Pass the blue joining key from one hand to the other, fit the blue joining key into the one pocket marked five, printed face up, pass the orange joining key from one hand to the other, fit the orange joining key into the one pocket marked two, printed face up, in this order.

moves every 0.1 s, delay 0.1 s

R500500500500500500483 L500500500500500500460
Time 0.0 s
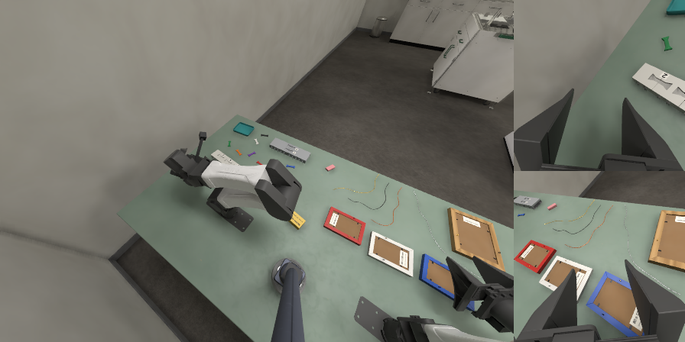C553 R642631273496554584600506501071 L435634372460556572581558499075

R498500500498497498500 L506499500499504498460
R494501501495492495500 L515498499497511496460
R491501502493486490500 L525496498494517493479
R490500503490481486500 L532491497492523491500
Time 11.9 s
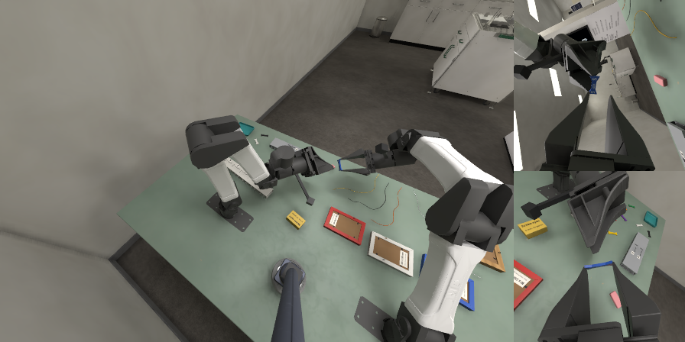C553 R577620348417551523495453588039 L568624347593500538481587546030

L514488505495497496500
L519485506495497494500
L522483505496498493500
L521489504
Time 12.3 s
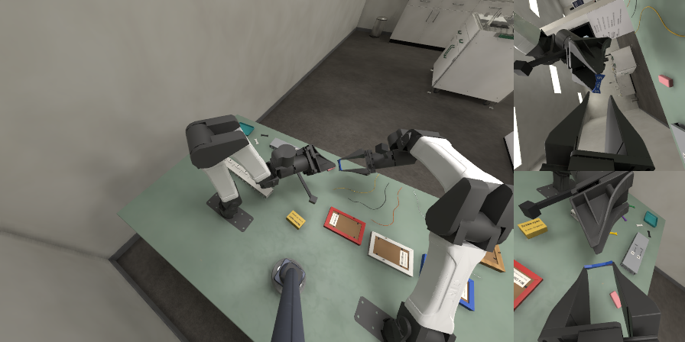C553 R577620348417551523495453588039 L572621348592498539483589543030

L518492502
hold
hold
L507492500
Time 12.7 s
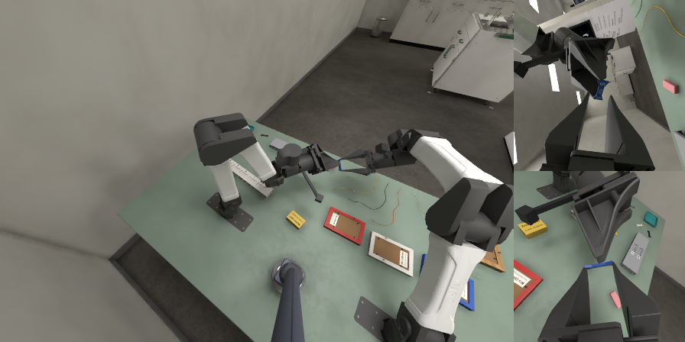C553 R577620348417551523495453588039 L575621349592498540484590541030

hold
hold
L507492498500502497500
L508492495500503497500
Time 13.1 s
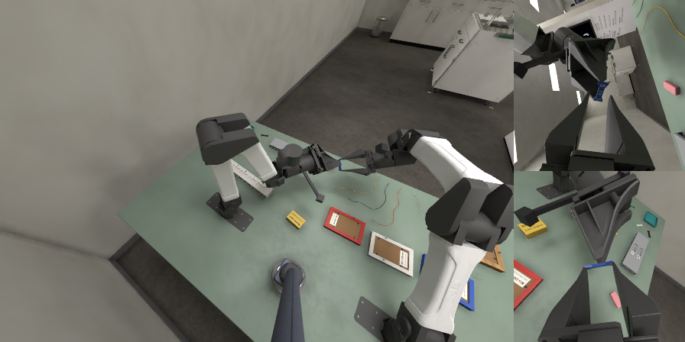C553 R577620348417551523495453588039 L575621349592498540484590541030

L508492495500504497500
L508493495
hold
hold
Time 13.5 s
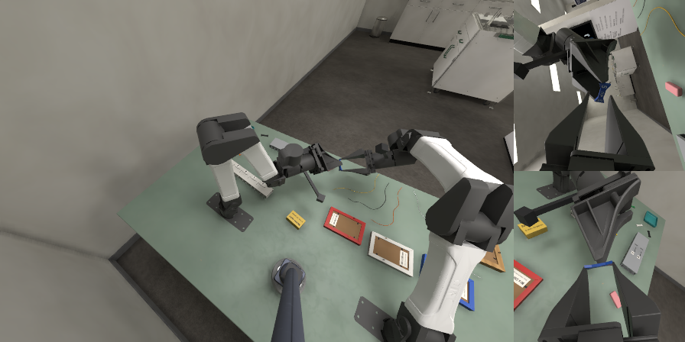C553 R577620348417551523495453588039 L576621348592498538485590542030

hold
hold
L506493498500502497470
hold
hold
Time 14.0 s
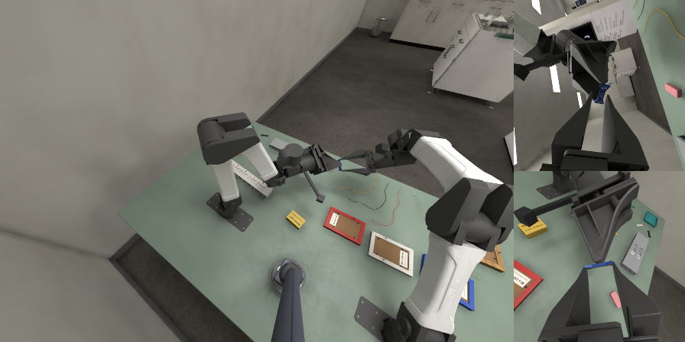C553 R577620348417551523495453588039 L576621348592498538485590542007

hold
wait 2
R501493500501501502519
hold
hold
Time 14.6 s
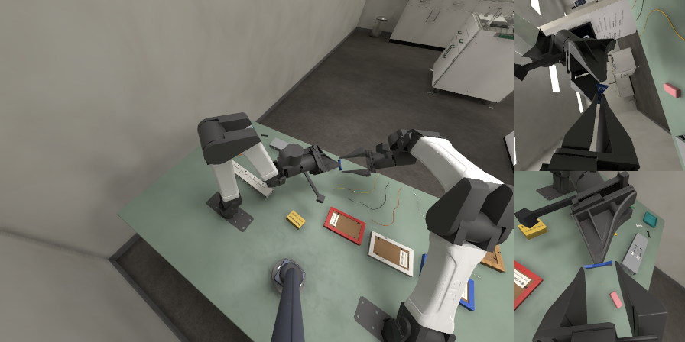C553 R577620348417551523495453588058 L576621348592498538485590542007

hold
R503495500 L498499500499500501500
R506499499500500502500 L485513504498499508500
R512501500 L472524513497496515500
R518503502 L460533524496492521500
R524503505502502502500 L451539537495488525500
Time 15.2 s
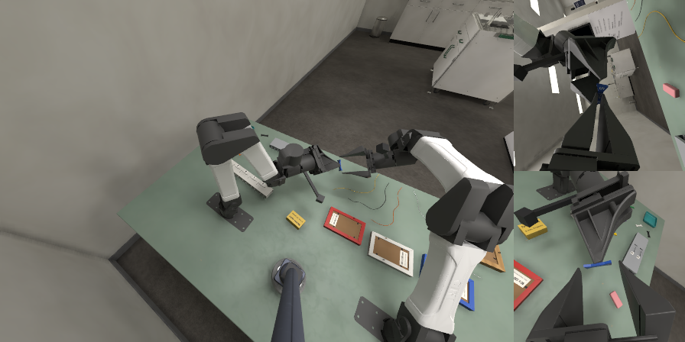C553 R578619347417551523495453588058 L572622350592502540480589541007

R529506509504503502500 L451543547493485528500
R531506509505505502500 L451543552492483529500
R532502510506507502500 L451540554491483528500
R530498509506508501500 L451534555491482527500
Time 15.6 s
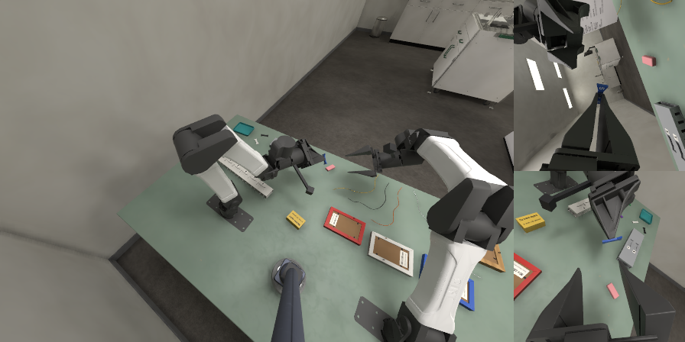C553 R585620349418551527498451587058 L560630365582521554457585531007

R528494508506508501500 L452524556491482524500
R522494506505507501500 L450519554491482523500
R516494502503506502500 L447519551490482523500
R510492500 L442521545488482523500
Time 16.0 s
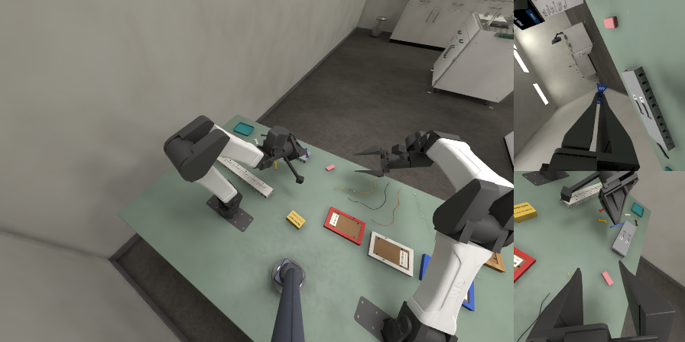C553 R592621351420550533503448585058 L549635379567537564440578518007

R506490500 L437522539486482524500
L433522534485482524500
L429521528483482524500
L426520522482483523500
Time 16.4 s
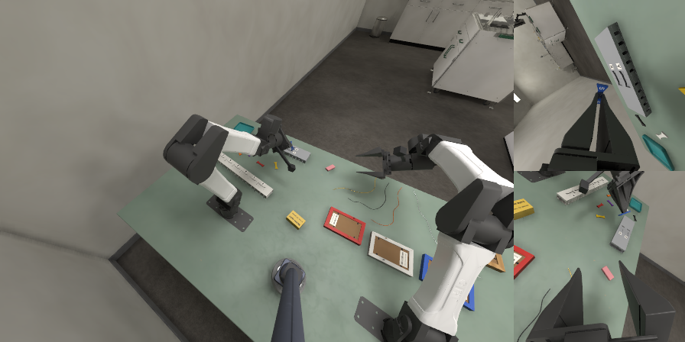C553 R593622351421550534505449586058 L532639392545555571425566497007

L424520516480483523500
L423519509478483522500
L424518502477483521500
L425516494476484520500
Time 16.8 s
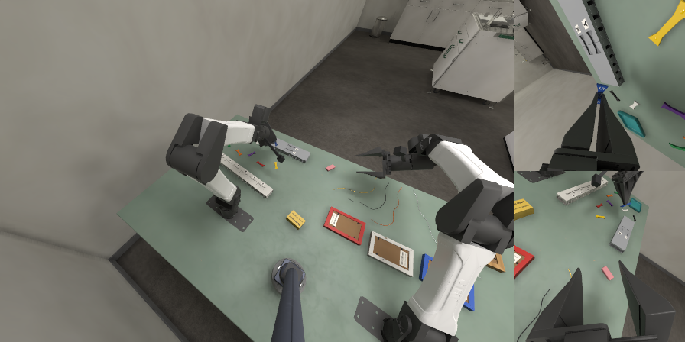C553 R593622351421550535505448586058 L515641398526568569419554478007

L427513487476484518500
L428511480475484517500
L430508474474484516500
L431505469473484515500
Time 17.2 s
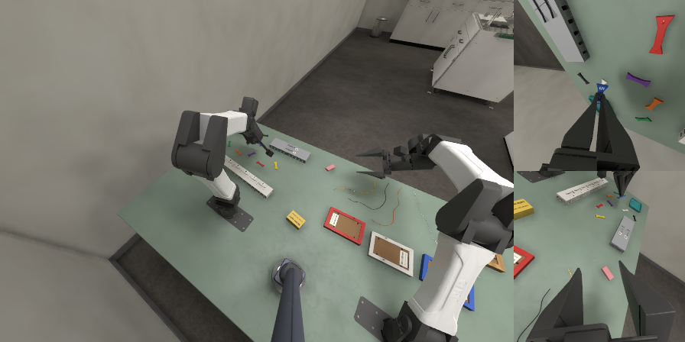C553 R593622351421550535505448586058 L497643398506581558418537457007

L433502464472484513500
L436500459472485511500
L441499455472485510500
L447500454474485508500
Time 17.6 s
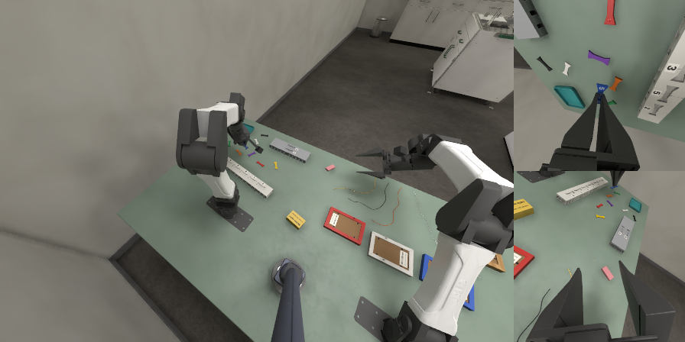C553 R593622351421550535505448586058 L480643392490591541424520438007

L453502456476486506500
L461509461479487505500
L470520466483490503500
L480524474487493502500
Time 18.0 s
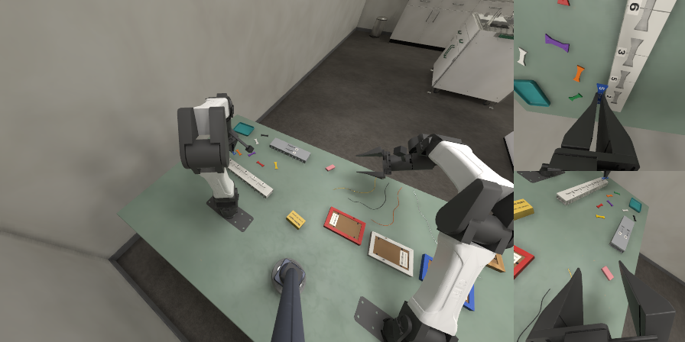C553 R593622351421550535505448586058 L468644382482596521433503426007

L489522481
hold
hold
hold
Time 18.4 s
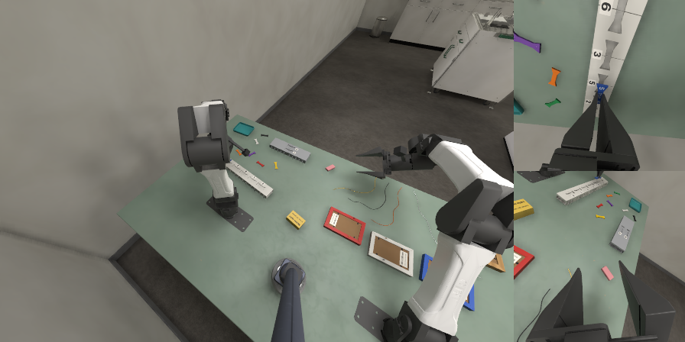C553 R593622351421550535505448586058 L465649376480597512436497423007

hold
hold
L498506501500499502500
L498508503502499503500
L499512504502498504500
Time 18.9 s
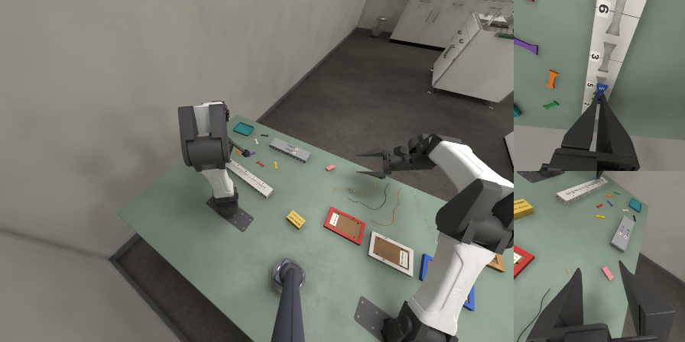C553 R593622351421550535505448586058 L465649377480597513436497423007

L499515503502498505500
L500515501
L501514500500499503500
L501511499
